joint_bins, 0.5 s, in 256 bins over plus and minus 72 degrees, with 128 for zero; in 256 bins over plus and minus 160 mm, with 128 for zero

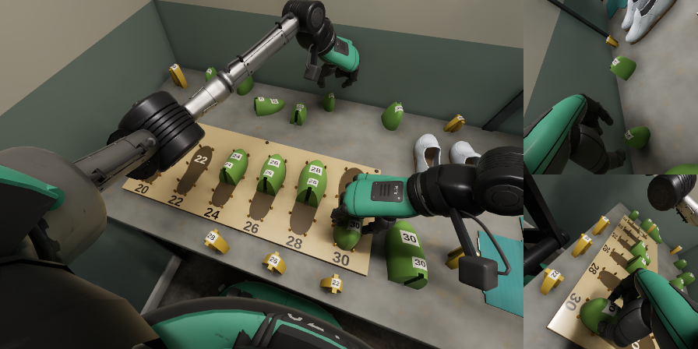R joints 76 62 -89 132 85 -49 -25, 312 -62 48, -1 0 -100, 0 100 0, 19, tips 14 23 124, 15 68 125, 6 45 62, -10 43 56, -22 41 51. L joints 63 12 -41 61 54 -64 -52, 678 44 65, 33 11 -94, -31 95 0, 27, tips 15 -18 124, 15 -76 126, 7 -44 74, -10 -40 66, -21 -39 59. Torso joints 242. Base. Head 20 51. Camera 124 26 467, 49 22 -85, 34 -94 -4

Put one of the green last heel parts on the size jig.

133 129 133 130 136 122 129 74 128 118 129 128 138 129 128 127 130 128 127 130 128 128 128 124 126 127 120 128 136 122 0 128 115 129 128 141 129 128 128 128 128 128 128 128 128 128 128 128 128 128 128 128
